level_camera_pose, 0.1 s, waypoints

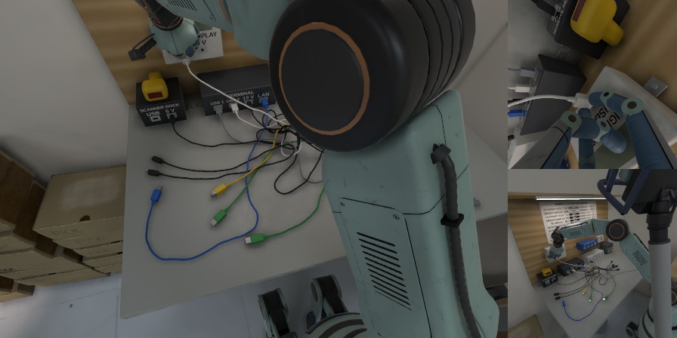R -173 334 570, -10 81 58, -20 -59 78, 21, tips 0 29 102, 10 -3 143, -16 -4 143. Base. Head -15 56. Camera 1371, 0 83 56, 100 0 0
R457584392490581558480441578021t500500500i500500500m500500500 B500500500 E500500

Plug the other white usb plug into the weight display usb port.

R456584393490581558480441578006t500499499i484504493m520501491 B499500500 E501499
